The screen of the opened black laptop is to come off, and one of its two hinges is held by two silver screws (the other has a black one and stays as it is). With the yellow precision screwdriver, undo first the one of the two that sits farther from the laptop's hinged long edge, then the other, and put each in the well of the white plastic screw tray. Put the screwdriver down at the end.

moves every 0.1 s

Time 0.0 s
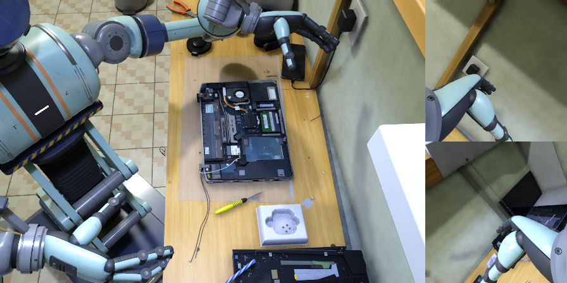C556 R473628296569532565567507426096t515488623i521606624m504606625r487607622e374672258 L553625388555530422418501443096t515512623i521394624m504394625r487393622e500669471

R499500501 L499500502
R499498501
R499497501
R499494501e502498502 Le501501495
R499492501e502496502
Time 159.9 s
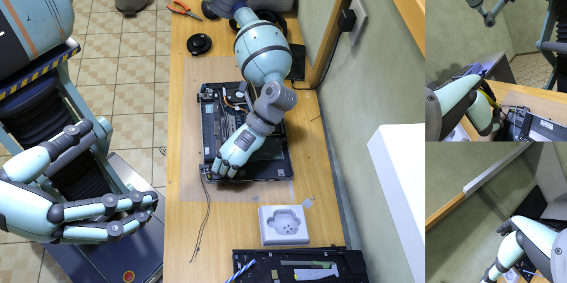C556 R473579295569532565567507426096t515488623i521606624m504606625r487607622e372623258 L507684353479598501559512580006t517468606i518437608m507457574r490460566e507629448

hold
hold
hold
L499499501500500500500
hold
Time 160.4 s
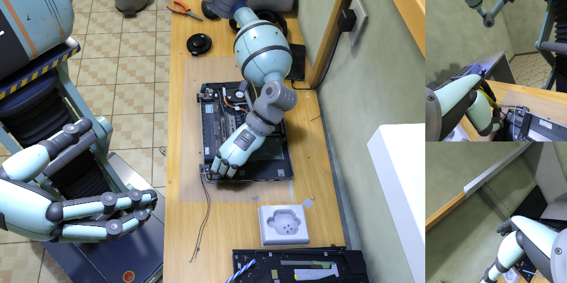C556 R473579296569532565567507426096t515488623i521606624m504606625r487607622e372623258 L507684353479598501559512580006t517468606i518437608m507457574r490460566e507629448

L499500500
L499501501
L499502501
Lt500499500i500502500
L499500501t501495500i501505500
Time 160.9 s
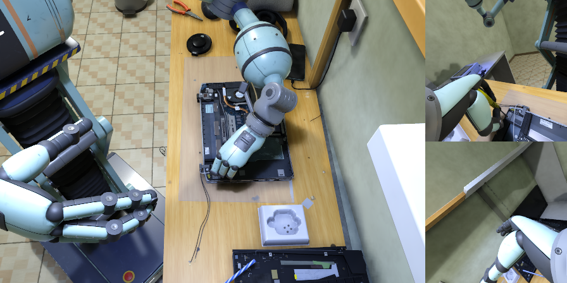C556 R473579296569532565567507426096t515488623i521606624m504606625r487607622e372623258 L507685353479598501559512580005t517468606i518438608m507457574r490460566e507629448

Li501505500
Lt500499500i501505499
Lt500503500i501505500
Lt500502500i500501500
L498501501t500498499i500502499m500500499
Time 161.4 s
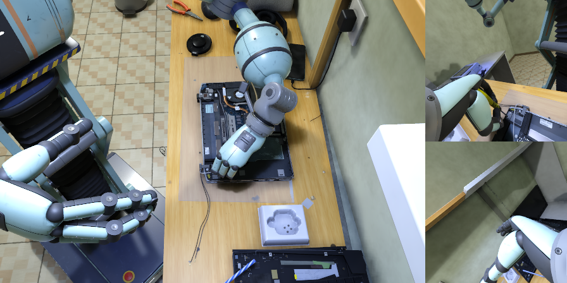C556 R473579296569532565567507426096t515488623i521606624m504606625r487607622e372623258 L507685353479598501559512580002t518468607i519444608m507457574r490460566e507629448

Lt501494497i500503497m500500497r500500497
L499501501t501493497i501504497
Lm500500497r500500497
L499501501t501494498i501505498m500500497r500500497
Lt500494498m500500497
Lm500500497r500500497
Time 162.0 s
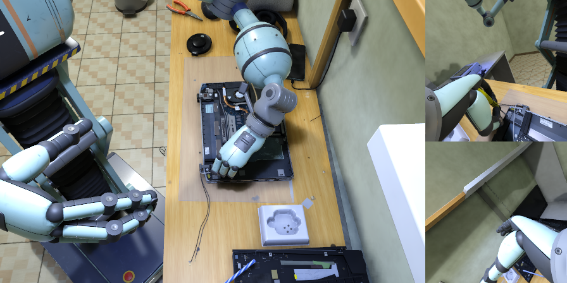C556 R473579296569532565567507426096t515488623i521606624m504606625r487607622e372623258 L507685353479598501559512580000t518466606i519444607m507456569r490460561e507629448

Lm500500497r500499497
L498501501500500499500
L495501501500500494500t501494497m500500497r500499497
L491501502500500488500
L489501502500500486500
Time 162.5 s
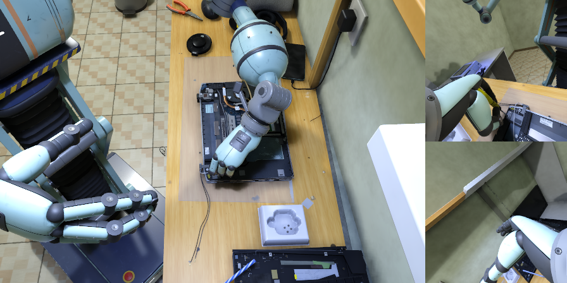C556 R473579296569532565567507426096t515488623i521606624m504606625r487607622e372623258 L506685353488599501560507580000t518465606i519444607m507456565r490458557e507628449

L490501502500498487500m500499498r500499499
L494502502500484492500
L498502502500468497500
L500502502500461499500
L501502502500459500500
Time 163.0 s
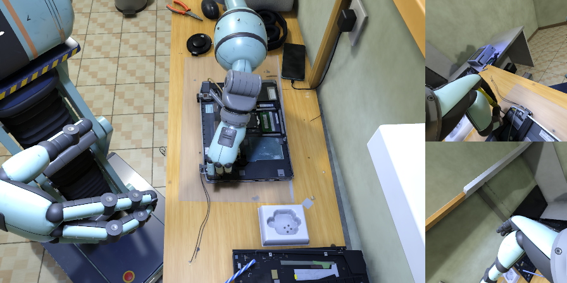C556 R473579296569532565567507426096t515488623i521606624m504606625r487607622e372623258 L505685353501600500525500597001t518465606i519444608m507455563r490457556e505624458

L501502502500459500500
L500502502500460500500
L501502502500460500500
L501502503500459500500
L500501503500459499500
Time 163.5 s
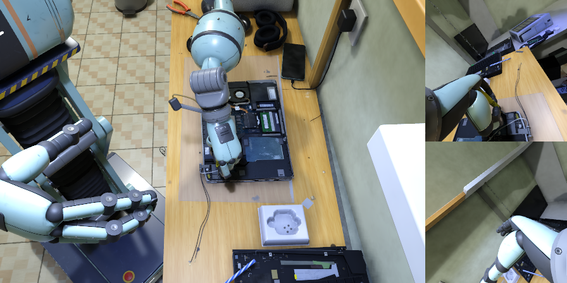C556 R473579296569532565567507426096t515488623i521606624m504606625r487607622e372623258 L505685353499600500452499588001t518465606i519444608m507455563r490457556e502630459

L500502503500460499500
L500502503500460499500
L500501503500459499500
L500501503501459500500
L499501504499464499500
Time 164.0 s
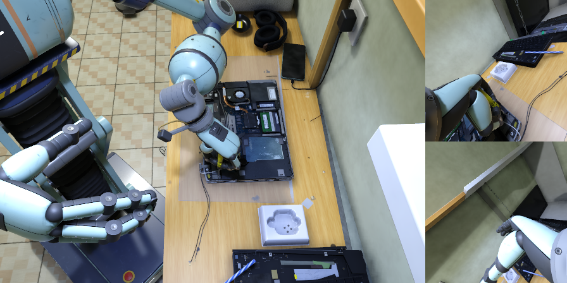C556 R473579296569532565567507426096t515488623i521606624m504606625r487607622e372623258 L506685354499600500405499530001t518465606i519444608m507455563r490457556e498647444

L497502506494480496500
L496502508490494494500
L495502510488499493500
L496502509489499494500t500496498i500504498
Lt500499500i500501500
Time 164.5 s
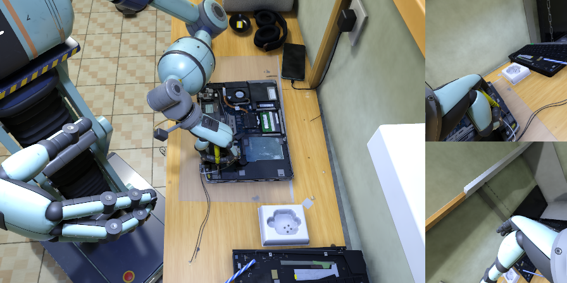C556 R473579296569532565567507426096t515488623i521606624m504606625r487607622e372623258 L504685357508598485401510512001t518465606i519444608m507455563r490457556e493650450

L499501502499500499500t500501500i500499500
L499501501500500499500
Lt500501500i500499500
Lt500502500i500498500
Lt500504500i500496500
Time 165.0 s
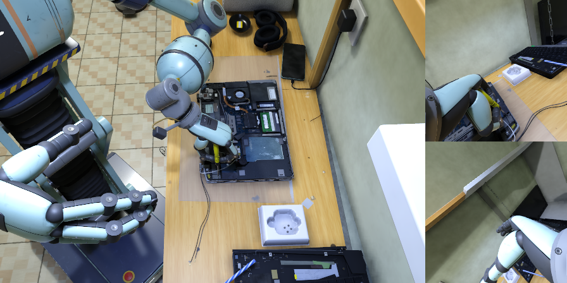C556 R473579296569532565567507426096t515488623i521606624m504606625r487607622e372623258 L504685357510598482401512511003t518467606i519443608m507455563r490457556e493650451

Li500497500
L499499500t500502500i500497500m500500502r500501502
L499497501t500499500m500501506r500501505
L499497501i499498500r500502506
Li499499500m499500506r500502506
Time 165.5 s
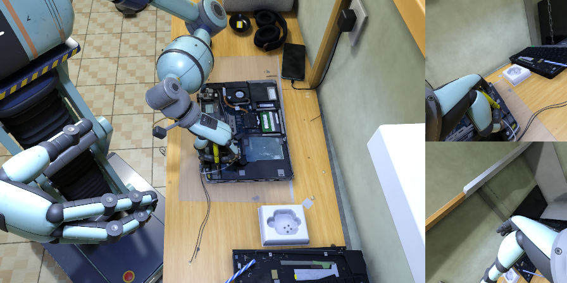C556 R473579296569532565567507426096t515488623i521606624m504606625r487607622e372623258 L504685357510598482401512511007t518469606i519438608m507456568r490459560e493650451

Lt499499500m499500506r500501505
hold
L499499501m500500502r500500502
Lm500500502
Lm500500501r500500501
L500498501499501500500
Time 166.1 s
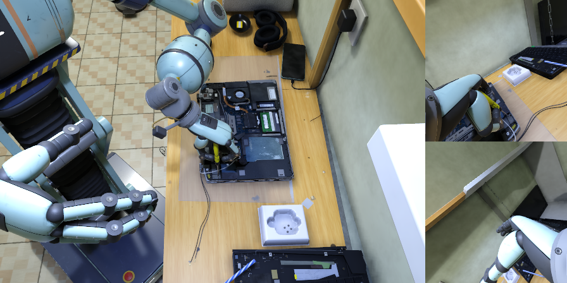C556 R473579296569532565567507426096t515488623i521606624m504606625r487607622e372623258 L504684357510598481401512512006t517469606i518437608m506457574r490460566e493650451

L502498501499516500500
L503500501500533500500
L504500502500542500500e507462535
L504500501500544500500e507461528
L503499500500540500500
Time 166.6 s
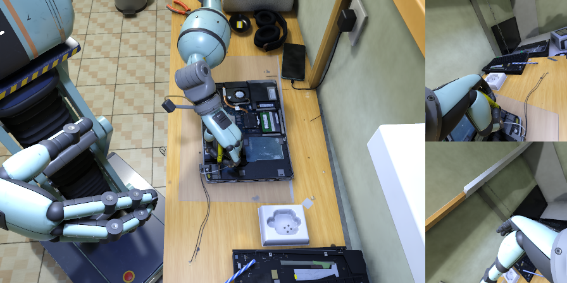C556 R473579296569532565567507426096t515488623i521606624m504606625r487607622e372623258 L506685357497598480429512569006t517468606i518437608m506457574r490460566e496633467

L503498498499535501500
L502499498499532501500
L502498499499529500500
L501498499499526500500
L500499499499524501500
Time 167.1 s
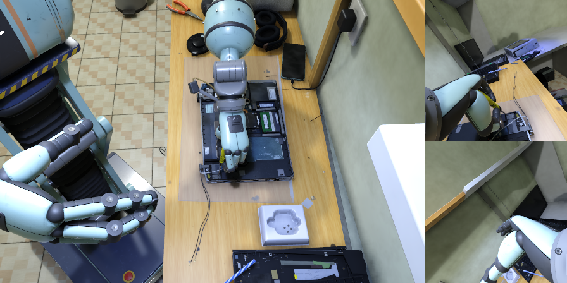C556 R473579296569532565567507426096t515488623i521606624m504606625r487607622e372623258 L507684356486598485476512596006t517468606i518437608m506457574r490460566e501620469

L500499498500524500500
L499499497500526500500
L498499497500527500500
L498498497499528500500
L498498497499533500500
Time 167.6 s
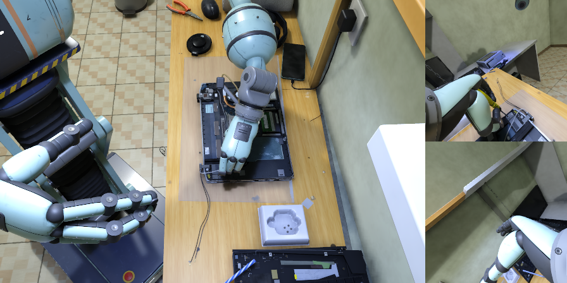C556 R473579296569532565567507426096t515488623i521606624m504606625r487607622e372623258 L508684354480598493526512596006t517468606i518437608m506457574r490460566e505622460

L498498496500540500500
L498498497500533500500
L498498499500515500500
L498499501500503500500
hold
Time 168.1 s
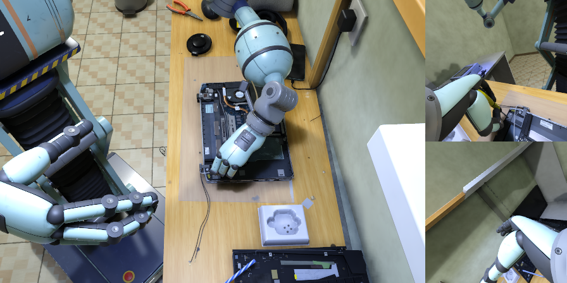C556 R473579296569532565567507426096t515488623i521606624m504606625r487607622e372623258 L507684353478598501559513580006t517468606i518437608m506457574r490460566e508628448

L499500502
hold
hold
hold
L499500501
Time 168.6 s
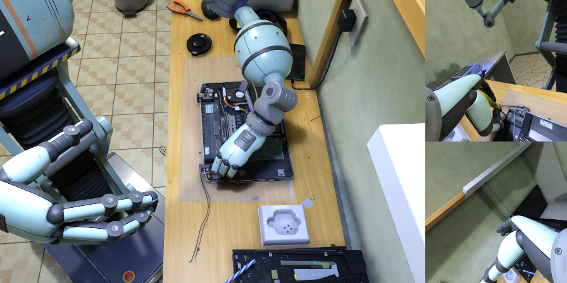C556 R473579295569532565567507426096t515488623i521606624m504606625r487607622e372623258 L507684353478598501559512580006t517468606i518437608m506457574r490460566e508628448

L499501502
Li500501500
L499501501t500496500i500504500
Li501505500
Li501505500
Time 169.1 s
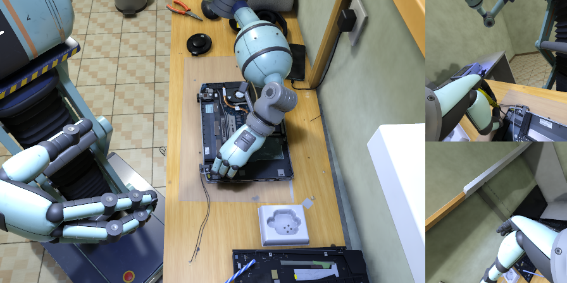C556 R473579296569532565567507426096t515488623i521606624m504606625r487607622e372623258 L507685353478598501559512580002t517466606i518441608m506457574r490460566e508628448

Lt501502500i501505500
Li500505500
Lt501501500i500501499
L499500501t500496498i500501498m500500499r500500499
L499501501t500493497i501503497m500500497r500500497
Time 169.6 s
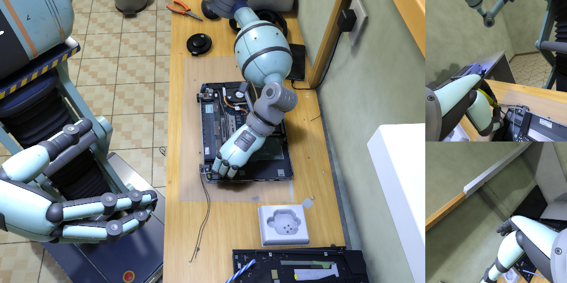C556 R473579296569532565567507426096t515488623i521606624m504606625r487607622e372623258 L507685353478598501559512580001t518466606i519444607m506457573r490460566e507628448

L499501501i501504497
L499501501t500494498i501506498m500500497r500500497
L498501501m500500497r500500497
L498501501m500500497
Lm500500497r500500497
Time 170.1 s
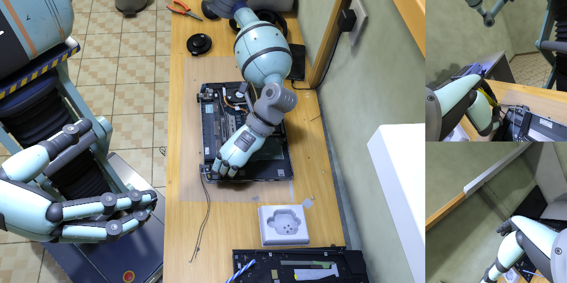C556 R473579296569532565567507426096t515488623i521606624m504606625r487607622e372623258 L507685353479598501559512580000t518465606i519444608m506457568r490460561e507628448

hold
L496501501500500495500m500500497r500499497
L492501501500500489500
L489501502500500486500m500500497r500499498
L489501502500500486500
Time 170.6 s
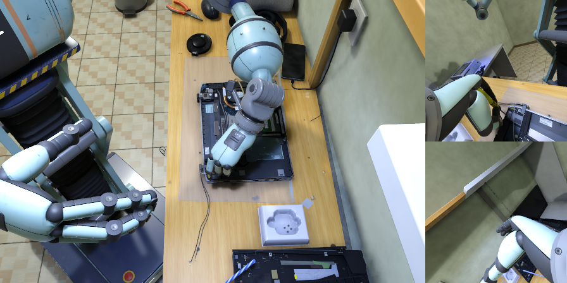C556 R473579296569532565567507426096t515488623i521606624m504606625r487607622e372623258 L505685353494600500560503580000t517465606i519444608m506457564r490459557e507626450

L493502502501488490500m500499498r500499499
L498502502501471496500
L500502502500462499500
L501502502500460500500i501506497m500499499r500499499
L501502502500460500500
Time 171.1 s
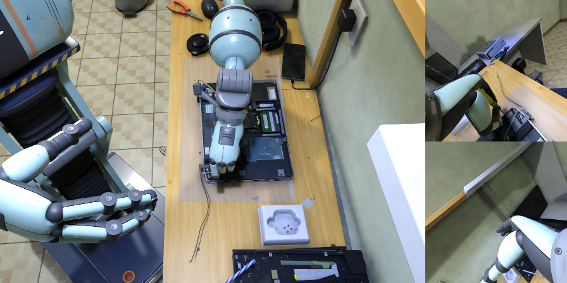C556 R473579296569532565567507426096t515488623i521606624m504606625r487607622e372623258 L505685353500600501507499600001t517465606i519444608m506455563r490457556e505623459

L501502502500460500500
L501502502500460500500
L500502503500459499500
L501502503500459499500
L501502503500459499500
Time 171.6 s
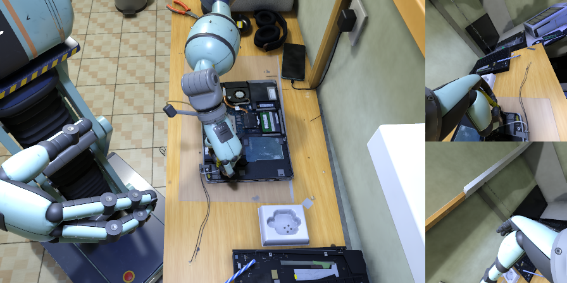C556 R473579296569532565567507426096t515488623i521606624m504606625r487607622e372623258 L506685353499600500436499577001t517465606i519444608m506455562r490457556e502632458

L500501503500459499500
L500501503500460499500
L500501503500460500500
L499501503500461499500
L497502505496475497500
